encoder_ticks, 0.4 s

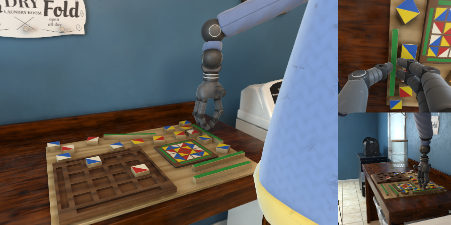R joints 97 57 -121 105 -64 -2 61, 692 -433 968, 0 1 -100, 26 97 1, 6, tips 0 -15 177, 15 14 178, -15 13 178. Torso joints 888. Base. Camera 76 325 1310, 72 -63 -29, -66 -75 1
3154,2694,667,3239,1316,2020,2742,6,0,-15,177,15,14,178,-15,13,178,888,0,0,2048

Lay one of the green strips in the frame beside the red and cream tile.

3151,2696,666,3238,1318,2015,2741,6,0,-15,177,15,14,178,-15,14,178,888,0,0,2048
